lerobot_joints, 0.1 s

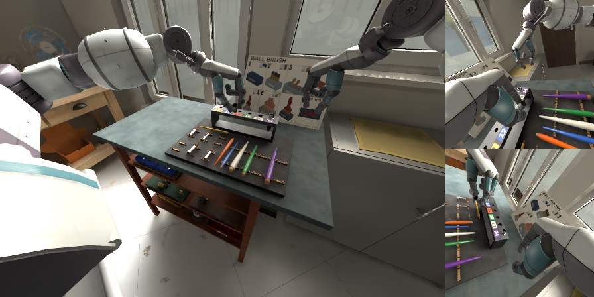R joints 131 16 -75 85 91 -69 4, 771 189 186, -1 0 -100, 41 91 0, 13, tips 22 34 153, 23 81 155, 8 55 93. L joints 107 93 -59 116 119 -51 -11, 624 400 162, 8 -34 -94, -82 50 -26, 3, tips 22 -42 153, 24 -75 154, 9 -56 79. Torso joints 270. Camera 240 61 388, 53 55 -64, 72 -69 0
{"right_j1.pos": 131.2, "right_j2.pos": 16.2, "right_j3.pos": -75.3, "right_j4.pos": 85.4, "right_j5.pos": 90.9, "right_j6.pos": -69.4, "right_j7.pos": 4.4, "right_grip.pos": 11, "right_thumb_x.pos": 21.6, "right_thumb_y.pos": 34.4, "right_thumb_z.pos": 152.9, "right_index_x.pos": 23.3, "right_index_y.pos": 81.3, "right_index_z.pos": 154.7, "right_middle_x.pos": 8.5, "right_middle_y.pos": 54.6, "right_middle_z.pos": 93.3, "left_j1.pos": 107.1, "left_j2.pos": 93.4, "left_j3.pos": -58.6, "left_j4.pos": 116.0, "left_j5.pos": 119.4, "left_j6.pos": -50.8, "left_j7.pos": -11.3, "left_grip.pos": 2, "left_thumb_x.pos": 21.7, "left_thumb_y.pos": -42.0, "left_thumb_z.pos": 152.9, "left_index_x.pos": 24.2, "left_index_y.pos": -74.6, "left_index_z.pos": 154.5, "left_middle_x.pos": 8.8, "left_middle_y.pos": -56.0, "left_middle_z.pos": 78.6, "t1.pos": 269.8}

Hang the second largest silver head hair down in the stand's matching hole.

{"right_j1.pos": 131.1, "right_j2.pos": 16.2, "right_j3.pos": -75.3, "right_j4.pos": 85.4, "right_j5.pos": 91.0, "right_j6.pos": -69.3, "right_j7.pos": 4.4, "right_grip.pos": 11, "right_thumb_x.pos": 21.7, "right_thumb_y.pos": 34.4, "right_thumb_z.pos": 152.9, "right_index_x.pos": 23.3, "right_index_y.pos": 81.0, "right_index_z.pos": 154.4, "right_middle_x.pos": 8.4, "right_middle_y.pos": 54.6, "right_middle_z.pos": 93.3, "left_j1.pos": 106.7, "left_j2.pos": 90.2, "left_j3.pos": -57.6, "left_j4.pos": 112.2, "left_j5.pos": 121.0, "left_j6.pos": -50.7, "left_j7.pos": 0.0, "left_grip.pos": 0, "left_thumb_x.pos": 22.7, "left_thumb_y.pos": -50.1, "left_thumb_z.pos": 150.1, "left_index_x.pos": 25.3, "left_index_y.pos": -66.8, "left_index_z.pos": 151.7, "left_middle_x.pos": 8.8, "left_middle_y.pos": -56.1, "left_middle_z.pos": 78.8, "t1.pos": 269.8}
